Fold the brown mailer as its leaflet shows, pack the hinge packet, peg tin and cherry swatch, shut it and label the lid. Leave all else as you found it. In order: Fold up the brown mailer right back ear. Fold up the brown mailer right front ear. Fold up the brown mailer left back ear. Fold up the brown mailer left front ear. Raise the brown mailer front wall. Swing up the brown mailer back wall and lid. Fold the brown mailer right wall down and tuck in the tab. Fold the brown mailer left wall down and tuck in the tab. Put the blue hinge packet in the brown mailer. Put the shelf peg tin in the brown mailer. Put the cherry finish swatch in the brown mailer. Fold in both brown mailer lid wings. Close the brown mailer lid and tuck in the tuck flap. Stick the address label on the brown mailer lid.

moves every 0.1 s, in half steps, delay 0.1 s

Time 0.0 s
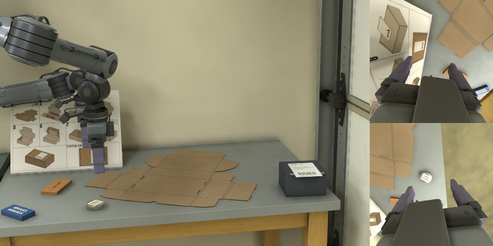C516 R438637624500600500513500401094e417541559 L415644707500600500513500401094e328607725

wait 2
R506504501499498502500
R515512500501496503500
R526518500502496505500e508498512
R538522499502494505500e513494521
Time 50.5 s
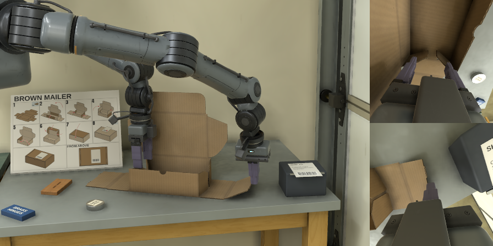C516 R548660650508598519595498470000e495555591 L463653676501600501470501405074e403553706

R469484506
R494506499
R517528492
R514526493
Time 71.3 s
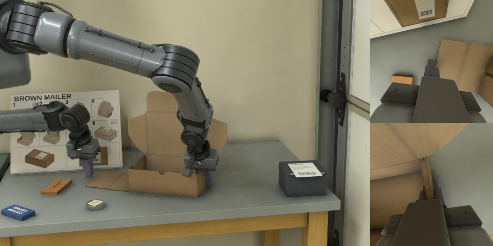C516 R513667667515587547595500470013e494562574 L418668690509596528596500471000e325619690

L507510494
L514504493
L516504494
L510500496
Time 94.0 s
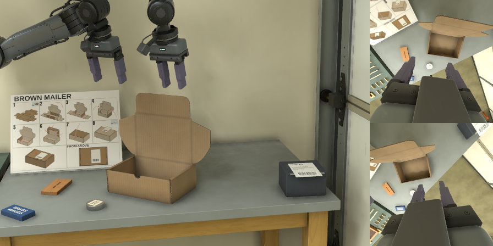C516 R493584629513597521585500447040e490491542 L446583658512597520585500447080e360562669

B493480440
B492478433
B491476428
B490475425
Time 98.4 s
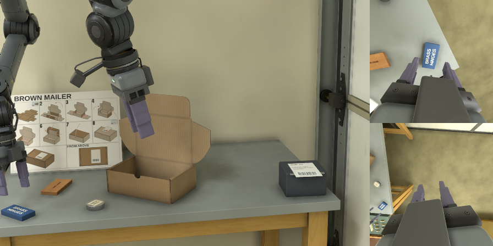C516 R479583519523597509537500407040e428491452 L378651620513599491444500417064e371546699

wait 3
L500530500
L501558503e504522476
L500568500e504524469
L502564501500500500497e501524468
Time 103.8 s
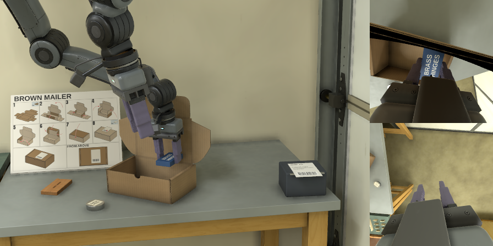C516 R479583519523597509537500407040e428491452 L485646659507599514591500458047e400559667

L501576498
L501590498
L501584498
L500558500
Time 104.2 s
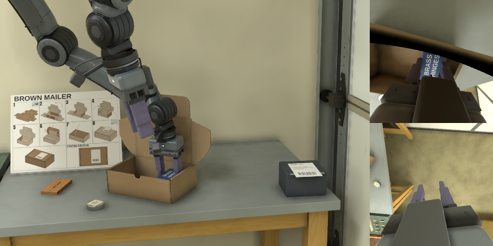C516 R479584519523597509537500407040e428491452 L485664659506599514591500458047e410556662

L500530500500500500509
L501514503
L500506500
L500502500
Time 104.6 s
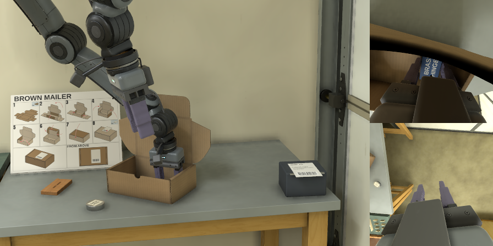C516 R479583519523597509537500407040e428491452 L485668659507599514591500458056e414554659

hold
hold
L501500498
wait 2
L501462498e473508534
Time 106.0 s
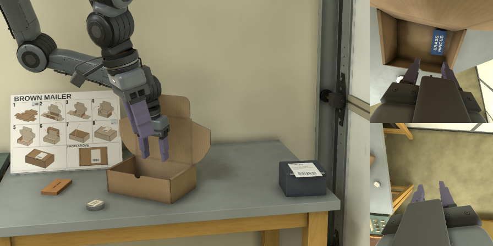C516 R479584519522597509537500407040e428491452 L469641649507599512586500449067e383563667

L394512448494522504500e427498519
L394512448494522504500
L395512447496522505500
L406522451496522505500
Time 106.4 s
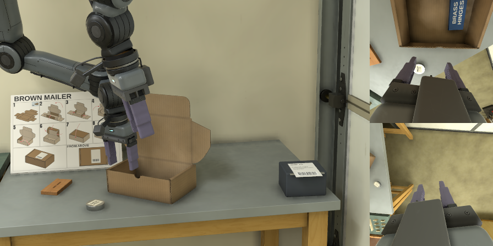C516 R479584519522597509537500407040e428491452 L446643638506600507576500435075e368561672

L423546461494522504500
L447552475495518502500
L476530490497510501500
hold
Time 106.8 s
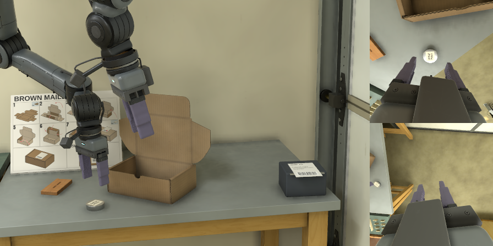C516 R479584519522597509537500407040e428491452 L431652630504600504566500425075e366559678

hold
hold
hold
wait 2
L500530500
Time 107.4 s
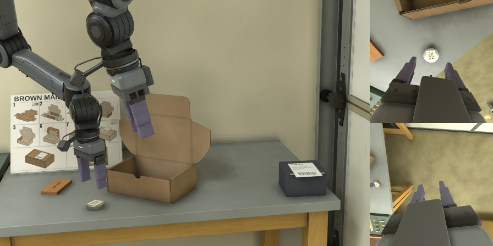C516 R479583519523597509537500407040e428491452 L432652630504600503566500425075e366559678

L502558501
L502568501e536504496
L502564501500500500486
L501548503
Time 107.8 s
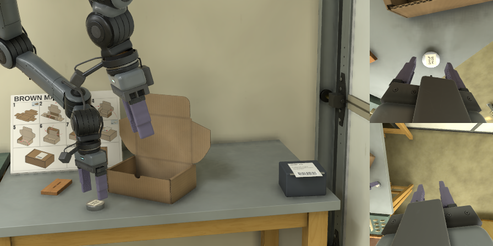C516 R479584519523597509537500407040e428491452 L432664631504600503566500425075e373560676

L500528500
L500512500
hold
hold
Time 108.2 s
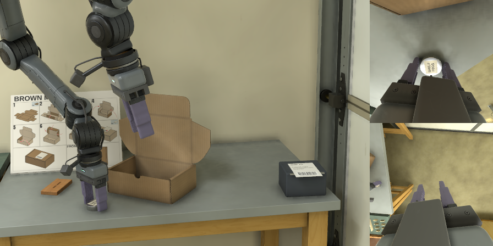C516 R479583519523597509537500407040e428491452 L432669631504600503566500425061e375561675

L498500499500500500484
hold
hold
hold
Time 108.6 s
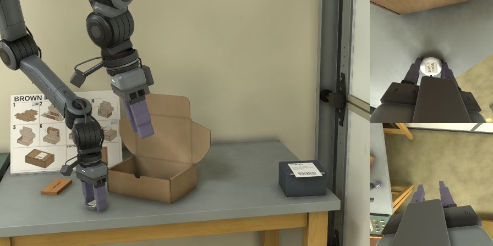C516 R479583519523597509537500407040e428491452 L432669630504600503566500425052e375561675

L500500500500500500492
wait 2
L500456500
L502412501
L506396507
L516400509e466498499
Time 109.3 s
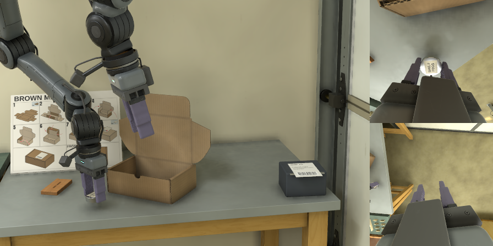C516 R479584519523597509537500407040e428491452 L432657631504600503566500425052e368559677

L539420525
L566446545
L581472554
L587490556
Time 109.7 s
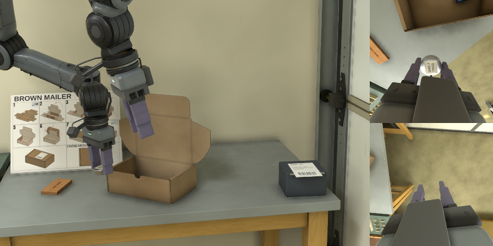C516 R479584519523597509537500407040e428491452 L442642638504600503566500425052e369562671

L589498557
L584502557
L576516552e571488517
L563530542
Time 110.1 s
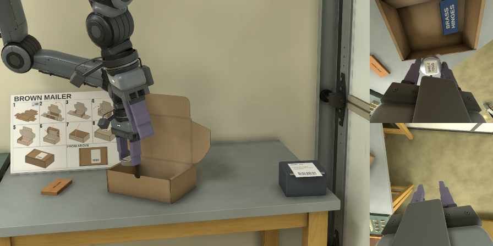C516 R479583519523597509537500407040e428491452 L461642650504600503566500425052e384561671

L537522526
hold
hold
hold
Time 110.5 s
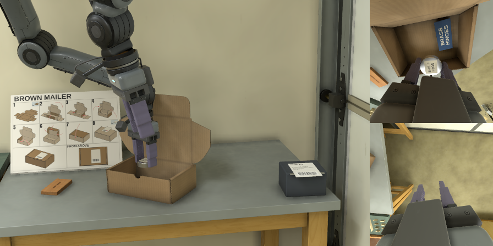C516 R479583519523597509537500407040e428491452 L467646654504600503566500425052e389560673

hold
hold
hold
L501538498
L501576498
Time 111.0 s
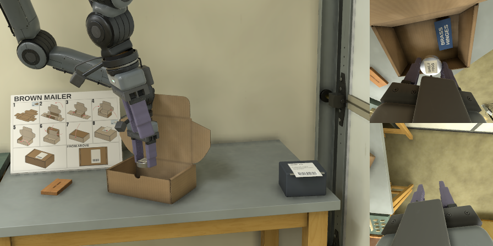C516 R479583519523597509537500407040e428491452 L467647654504600503566500425052e390559673

L500590500
L502584501
L500560500
L500532500501500498510
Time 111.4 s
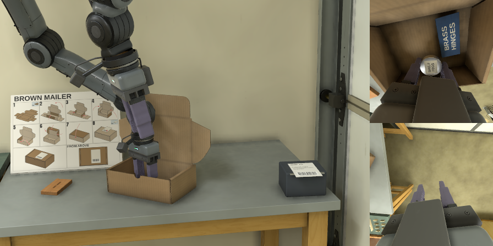C516 R479583519523597509537500407040e428491452 L467666654503600503566500425052e397559670

L499514502500500500509
L500506500500500500500
hold
hold
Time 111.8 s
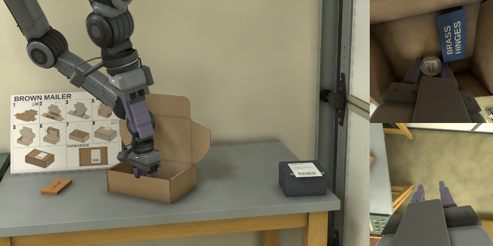C516 R479583519523597509537500407040e428491452 L467668654504600503566500425061e398559669

L500502500
hold
L500500500
hold
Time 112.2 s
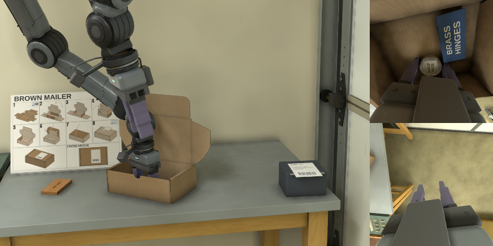C516 R479583519523597509537500407040e428491452 L467669654504600503566500425061e398559669

hold
hold
L499456497
L498410495e458502532
L493394495
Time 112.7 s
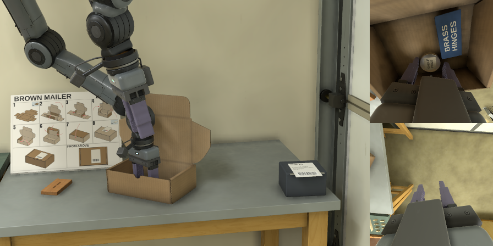C516 R479584518522597509537500407040e428491452 L467659653504600503566500425061e393559672

L486400492500498500518
L458422497500496500500
L428446511502492501500
L406474523502484501500
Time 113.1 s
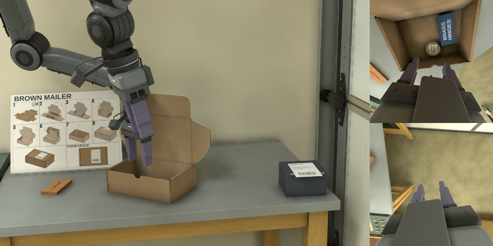C516 R479583519522597509537500407040e428491452 L459642653505600504568500427078e379561673

L399496529503478499500
L397506532504476500500e404478537
L399508533505474498500
L399506533503474497500
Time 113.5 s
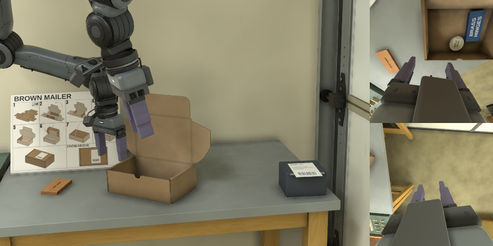C516 R479583519523597509537500407040e428491452 L437641660505600508580501440079e358557680

L397506532503476499500
L399506533505476498500
L400506531505474498500e430440548
L398508531503474497500
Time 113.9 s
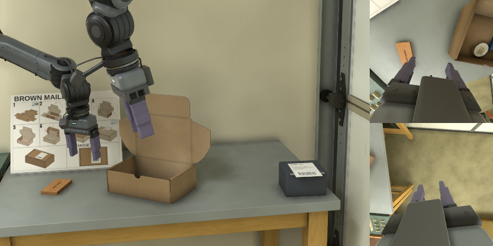C516 R479584519522597509537500407040e428491452 L414643667505599512590501457079e340546689

L404512531503474497500
L419534527503476497500
L442552519503478497500
L470538509503486499500
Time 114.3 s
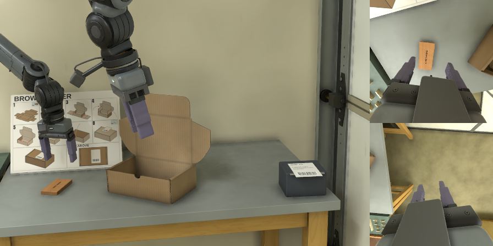C516 R479584519522597509537500407040e428491452 L397650673504599515597500474079e332537693

L488514502
hold
hold
L500500500
hold
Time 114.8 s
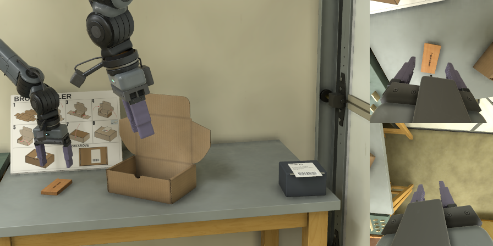C516 R479583519523597509537500407040e428491452 L396651673504599515597500476079e331537693

hold
L500530500
L500558500e525528487
L501568498e530532485
L500564500500500500487e528532481
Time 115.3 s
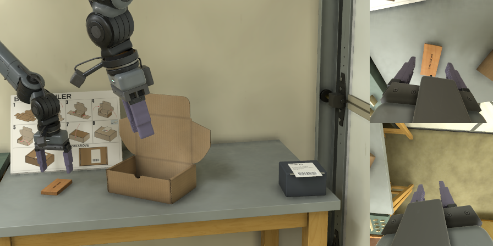C516 R479583518523597509537500407040e428491452 L396660673504599515597500476079e336542690

L498548499
L500528500
L502512501
hold
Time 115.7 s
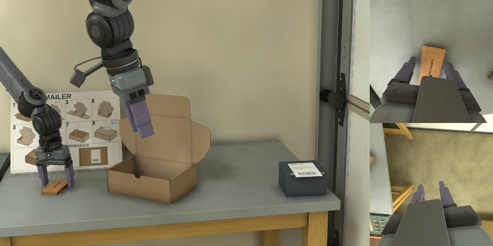C516 R479583519523597509537500407040e428491452 L396669673504599515597500476069e339546687

L498500499
L498500499500500500484
hold
hold
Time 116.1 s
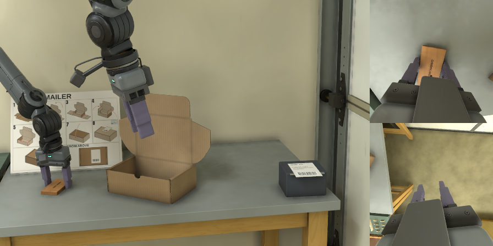C516 R479583519523597509537500407040e428491452 L396669673504599515597500476054e339546687

hold
L500500500500500500495
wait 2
L500456500
L502412501500502500500
L507396503500510500500e471448542
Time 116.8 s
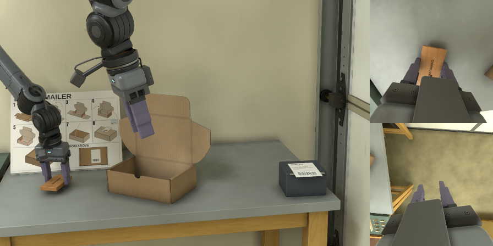C516 R479583519523597509537500407040e428491452 L395660673504599515597500475054e334541690

L519400502500514500500e484454539
L550420500500516500500e501486518
L577448498500518500500e522522494
L597472496500516500500e542548477
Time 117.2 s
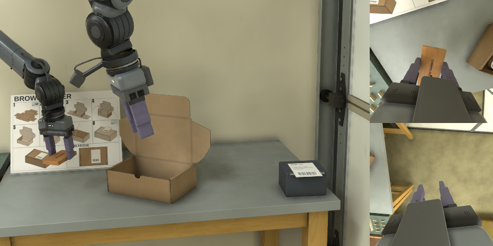C516 R479584519522597509537500407040e428491452 L405643673506599515593500464054e334538695

L605490499500516500500e558556470
L607498500500516500500e570556469
L606498497500516500500e575550471
L604498496500518500500e581544473
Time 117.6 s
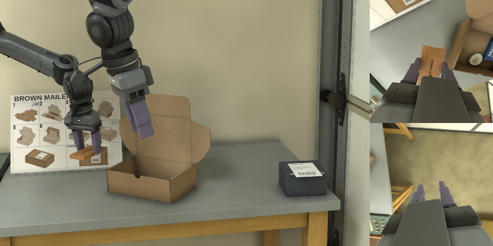C516 R479583519523597509537500407040e428491452 L428641673508599514588500453054e349550688

L605498499500518500500e586538476
L605498499500516500500e589530479
L604502496500512500500e591522480
L592518498500506500500e586512487
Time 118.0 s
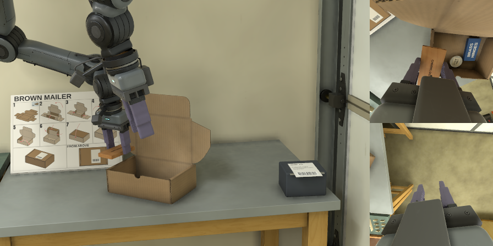C516 R479583519523597509537500407040e428491452 L451641672509599513582500443054e368557684

L574532499
L541524500
hold
hold
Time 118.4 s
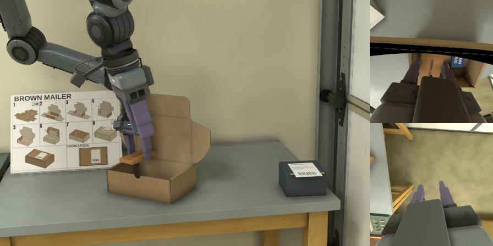C516 R479583519523597509537500407040e428491452 L462646672509599513581500442054e379557682

hold
hold
hold
hold
L502538501
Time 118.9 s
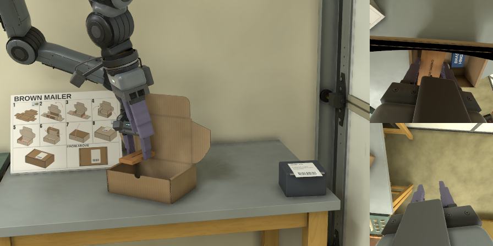C516 R479583519523597509537500407040e428491452 L461646672509599513581500442054e379557682

L502576501500502500500
L500588500
L500582500
L500560500
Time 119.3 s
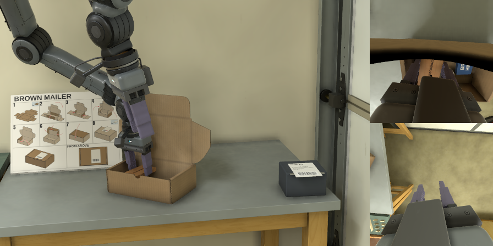C516 R479584519523597509537500407040e428491452 L461663672509599513581500441054e386558680

L500532500501500498510
L500514500500500500509
L500506500
L500502500
